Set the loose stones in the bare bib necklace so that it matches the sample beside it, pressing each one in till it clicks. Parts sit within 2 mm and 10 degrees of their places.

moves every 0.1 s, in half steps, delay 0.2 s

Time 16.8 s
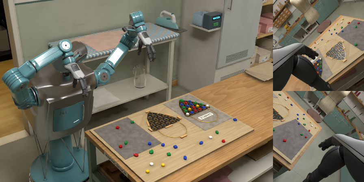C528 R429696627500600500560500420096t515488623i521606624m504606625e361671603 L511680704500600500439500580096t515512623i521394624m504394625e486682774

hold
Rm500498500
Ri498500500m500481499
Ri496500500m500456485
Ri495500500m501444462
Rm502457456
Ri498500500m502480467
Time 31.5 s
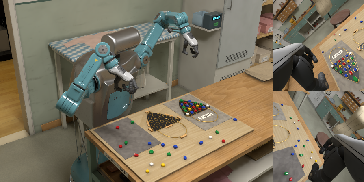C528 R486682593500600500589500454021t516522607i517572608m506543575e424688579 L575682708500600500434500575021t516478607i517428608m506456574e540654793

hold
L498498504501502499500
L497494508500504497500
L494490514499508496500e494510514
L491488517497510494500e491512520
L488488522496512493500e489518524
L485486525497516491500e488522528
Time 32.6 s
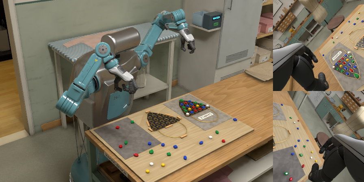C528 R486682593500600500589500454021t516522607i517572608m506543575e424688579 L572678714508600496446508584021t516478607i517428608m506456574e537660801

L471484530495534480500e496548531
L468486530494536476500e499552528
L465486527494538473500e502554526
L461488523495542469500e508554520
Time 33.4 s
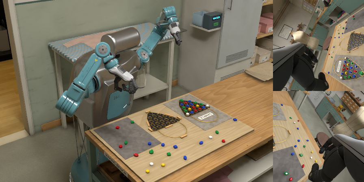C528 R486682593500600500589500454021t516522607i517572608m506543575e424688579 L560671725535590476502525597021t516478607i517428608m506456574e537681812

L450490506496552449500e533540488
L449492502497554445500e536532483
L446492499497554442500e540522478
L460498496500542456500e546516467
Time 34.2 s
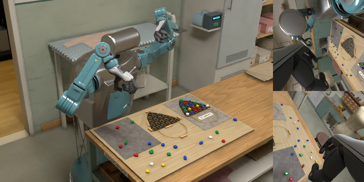C528 R486682593500600500589500454021t516522607i517572608m506543575e424688579 L544668725555560442569505572021t516478607i517428608m506456574e553695805

Re501500499 L562522469515442560500e535484458
Re504502499 L557522467514440553500e529482461
Re504502499 L553520466514440547500e526480461
Re501500499 L548518466512442541500e522478462
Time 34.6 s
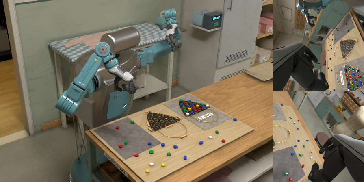C528 R486682593500600500589500454021t516522607i517572608m506543575e424688579 L556674720536588468531521593021t516478607i517428608m506456574e562694796

L542516469510442534500e516478468
L539516471509444527500e513478471
L535512475508448523500e512478472
L532510478507454519500e508480479
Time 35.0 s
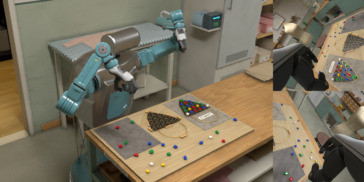C528 R486682593500600500589500454021t516522607i517572608m506543575e425688579 L566679714515598489484514598021t516478607i517428608m506456574e567689788

L529508481505458514500e506480480
L524508485505464509500e506484480
L519506488503470506500e503486486
L514504492501476504500e502490490
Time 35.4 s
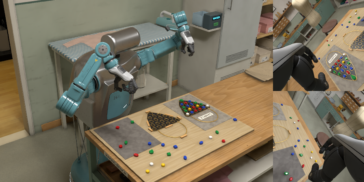C528 R486682593500600500589500454021t516522607i517572608m506543575e424688579 L572681710503600497450504587021t516478607i517428608m506456574e569685782

L510502496501484501500e500492494
L506502497500492500500
hold
hold
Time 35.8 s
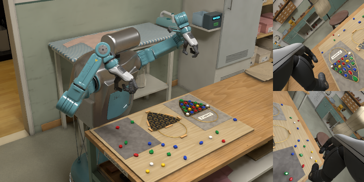C528 R486682593500600500589500454021t516522607i517572608m506543575e425688579 L575682708500600500435500576021t516478607i517428608m506456574e569682780

L500500500500500500500
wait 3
R521514502500502500500t500501500i500499500e497498500
R545530501500506500500e496490501
R566546500500508500500e501488501
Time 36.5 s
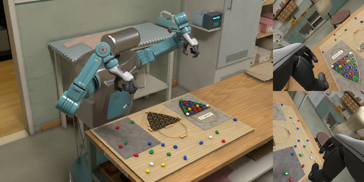C528 R486682593500600500589500454021t516522607i517572608m506543575e424688579 L576682708500600499435500576021t516478607i517428608m506456574e569682780

R581558501500510497500e520494501
R592566504500510497500
R599570503500510500500
R603572501500510500500
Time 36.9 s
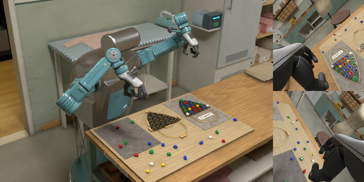C528 R499691593500600500586500450019t516523607i517571608m506543575e426686579 L576682708500600499435500576021t516478607i517428608m506456574e569682780

R603572501499510499500
R602572503500512497500
R602574503500512497500
R602574503499510499500
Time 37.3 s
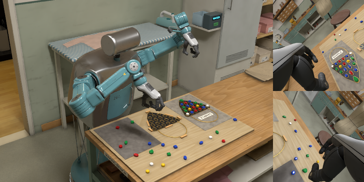C528 R520706594500600500582500443019t516523607i517571608m506543575e441690579 L576682708500600499435500576021t516478607i517428608m506456574e569682780

R605572503499510499500e579522525
R605572503499510499500e580520532
R602572503499512499500
R602572503500512497500
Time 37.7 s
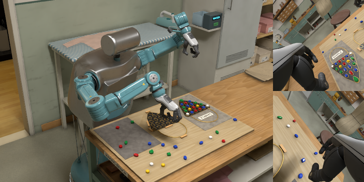C528 R541721594500600500578500437019t516523607i517571608m506543575e458695583 L576682708500600499435500576021t516478607i517428608m506456574e569682780

R602572503501510499500
R599562503500510500500
R590550502499510499500
R569544503500508497500
